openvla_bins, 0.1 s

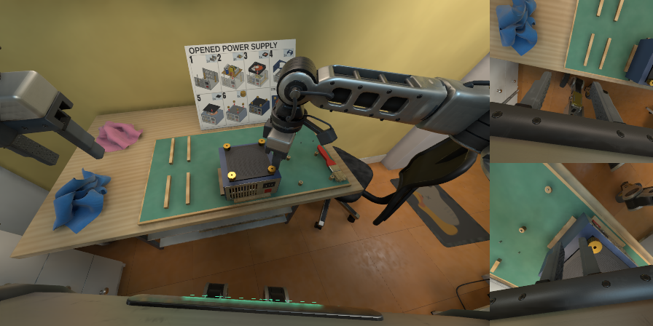R 88 -7 439, 0 62 78, -43 71 -56, 24. L -281 -15 266, -3 49 87, 98 -15 11, 61. Base. Head 3 51. Camera 457, 0 -63 -78

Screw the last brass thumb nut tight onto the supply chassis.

129 131 126 128 128 128 55 128 128 128 128 128 128 141 128 128 128 128 128
